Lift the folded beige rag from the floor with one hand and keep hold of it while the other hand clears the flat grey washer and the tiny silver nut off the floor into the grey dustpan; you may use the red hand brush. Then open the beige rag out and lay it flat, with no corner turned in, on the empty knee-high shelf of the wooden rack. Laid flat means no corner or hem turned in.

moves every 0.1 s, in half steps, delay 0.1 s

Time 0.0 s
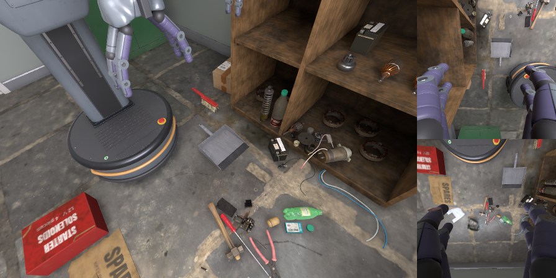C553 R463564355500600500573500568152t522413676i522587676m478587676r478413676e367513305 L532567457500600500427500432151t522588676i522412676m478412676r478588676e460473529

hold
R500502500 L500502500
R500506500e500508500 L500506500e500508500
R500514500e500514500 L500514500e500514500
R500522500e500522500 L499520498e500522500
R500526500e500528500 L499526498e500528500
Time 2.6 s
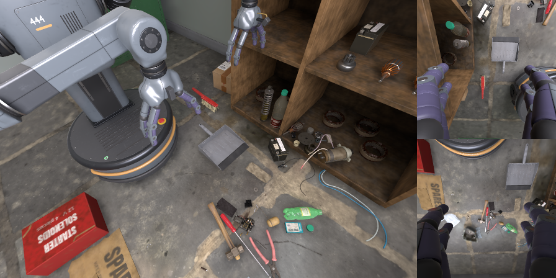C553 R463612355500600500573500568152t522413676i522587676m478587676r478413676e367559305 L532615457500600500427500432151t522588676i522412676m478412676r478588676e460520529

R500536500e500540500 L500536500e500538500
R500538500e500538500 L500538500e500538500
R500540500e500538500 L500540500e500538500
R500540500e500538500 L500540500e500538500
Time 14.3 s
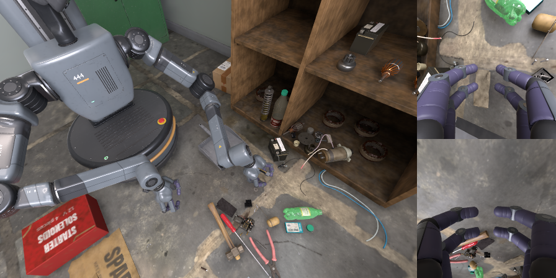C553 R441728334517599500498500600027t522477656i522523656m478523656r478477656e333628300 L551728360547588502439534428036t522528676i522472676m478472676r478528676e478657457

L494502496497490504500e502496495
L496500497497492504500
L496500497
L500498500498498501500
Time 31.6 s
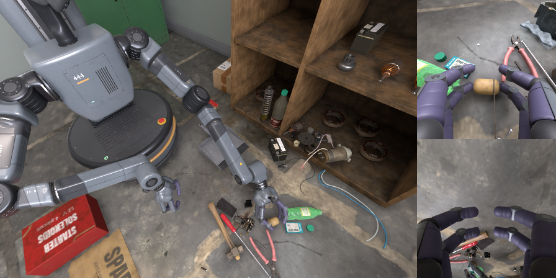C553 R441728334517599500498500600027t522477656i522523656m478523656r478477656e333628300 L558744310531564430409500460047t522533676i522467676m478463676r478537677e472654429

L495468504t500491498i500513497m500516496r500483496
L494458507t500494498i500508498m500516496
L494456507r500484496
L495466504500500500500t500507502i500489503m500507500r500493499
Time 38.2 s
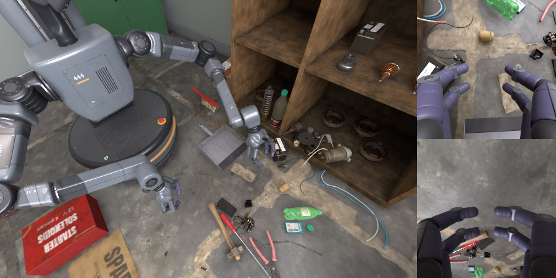C553 R441728334517599500498500600027t522477656i522523656m478523656r478477656e332628300 L552723388527590467424499436073t522546676i522454676m478454676r478546676e483637499

L440498585523496520500
L442498589520496519500
L445498590517496517500
L446500592516498515500
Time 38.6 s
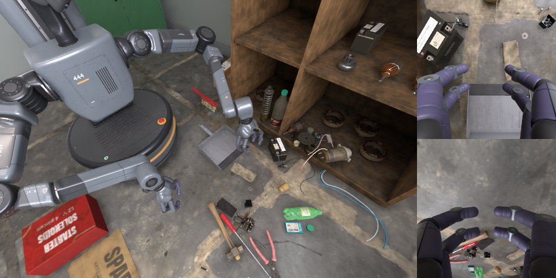C553 R441728334517599500498500600027t522477656i522523656m478523656r478477656e332628300 L538723407516597482426500433073t522546676i522454676m478454676r478546676e483624509

L448500592515498513500
L454500594512498512500
L455500598510500511500
L458500599509500509500
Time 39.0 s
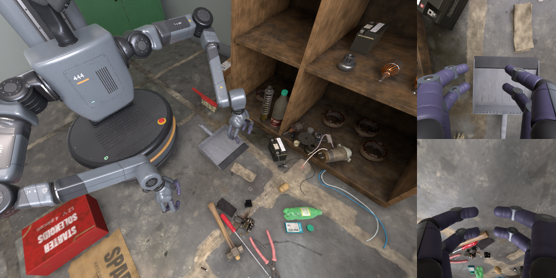C553 R441728334517599500498500600027t522477656i522523656m478523656r478477656e332628300 L527723428508599492427500432073t522546676i522454676m478454676r478546676e481606518

L458500599508500507500
L459502596506500508500
L460500598506500508500
L460500598508500507500
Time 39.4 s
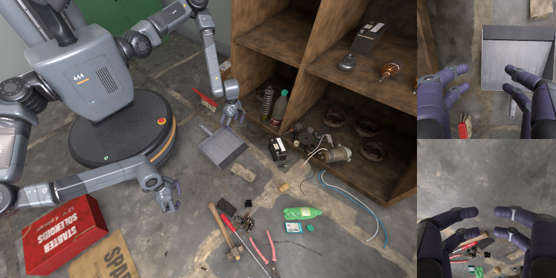C553 R441728334517599500498500600027t522477656i522523656m478523656r478477656e332628300 L517723450503600497427500432073t522546676i522454676m478454676r478546676e477584520

L459500596507500506500
L460500594505500506500
L464500588505500506500
L470500569507500506500
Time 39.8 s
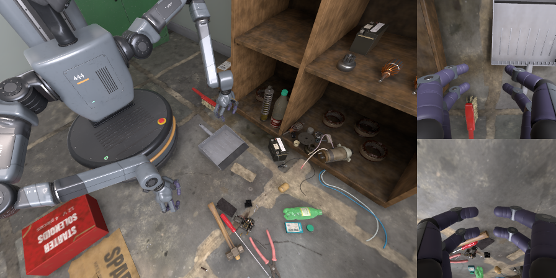C553 R441728334517598500498500600027t522477656i522523656m478523656r478477656e332628300 L508723471499600501427500432073t522546676i522454676m478454676r478546676e472568519

L478500548
L489500525
hold
hold
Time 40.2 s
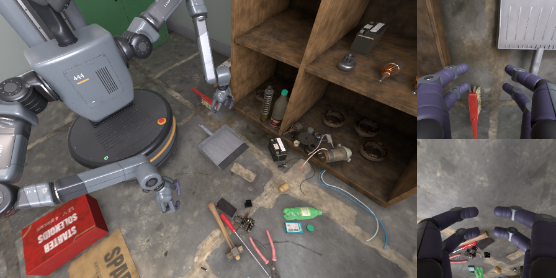C553 R441728334517599500498500600027t522477656i522523656m478523656r478477656e332628300 L503723480497600503427500432073t522546676i522454676m478454676r478546676e469563519

hold
L492502521498498501500t500492500i500508500m500508500r500492500
L483506543t500488500i500512500m500512500r500488500
L475508560496500500500t500488500i500512500m500512500r500488500
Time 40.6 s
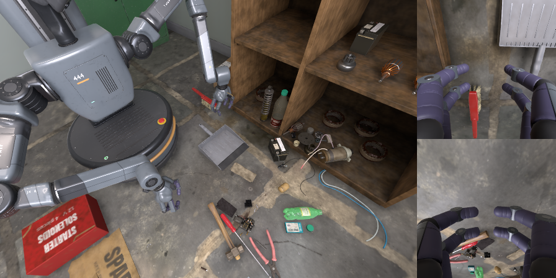C553 R441728334517599500498500600027t522477656i522523656m478523656r478477656e332628300 L502723484496600503427499431066t522542676i522457676m478457676r478543676e469562518

L470510569493500499500t500499500i500502500m500502500r500498500
L467508575492500497500t500491498i500514497m500514497r500486497
L465508576492498497500t500497500i500504500m500504500r500496500
L465506576492498497500t500491498i500512497m500512497r500487497
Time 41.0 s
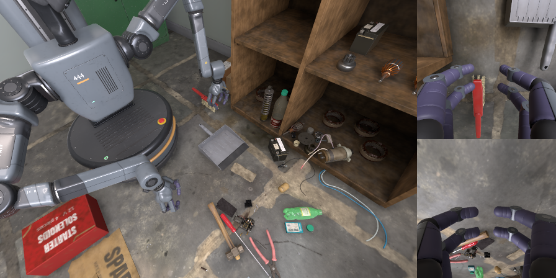C553 R441728334517599500498500600027t522477656i522523656m478523656r478477656e332628300 L495725499498600497427497431044t522532675i522469675m478469675r478531675e466557518

L462504575494498496500t500481494i500526491m500527491r500473491
L459502572494498496500t500497500i500505499m500505499r500495499
L458504570493498494500t500506502i500491503m500491503r500510503
L455504569493498494500t500512504i500483506
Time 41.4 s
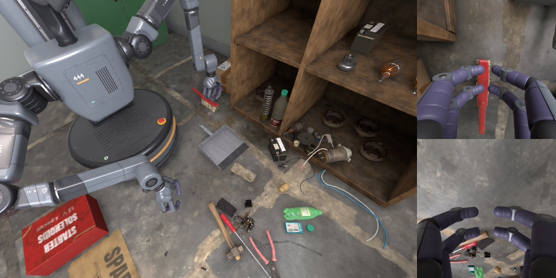C553 R441728334517599500498500600027t522477656i522523656m478523656r478477656e332628300 L487726515501600492428495430018t522521673i522484671m478484671r478515672e463554519

L452502567493498494500r500511503
L450500567495498494500
L449500566495498494500
L448498564497500493500e472500520
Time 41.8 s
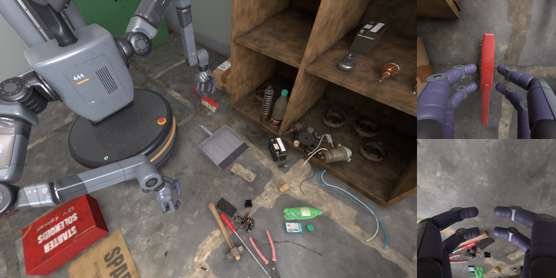C553 R441728334517598500498500600027t522477656i522523656m478523656r478477656e332628300 L476727530506599486429495430041t522530676i522470676m478470676r478530676e455555525

L445498563497500493500e474506521
L444496559497500493500
L443496557497502495500
L443492557499502494500
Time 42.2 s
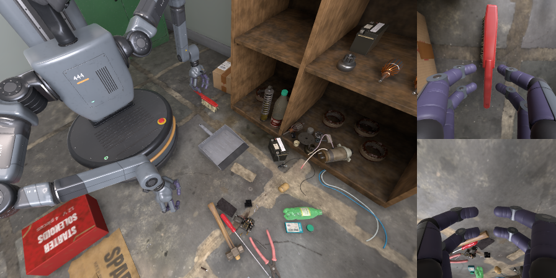C553 R441728334517599500498500600027t522477656i522523656m478523656r478477656e332628300 L464726544512598484429497430041t522530676i522470676m478469676r478530676e450556529

L443490553499502494500
L452490544500502496500
L465494529499502498500
L482498517
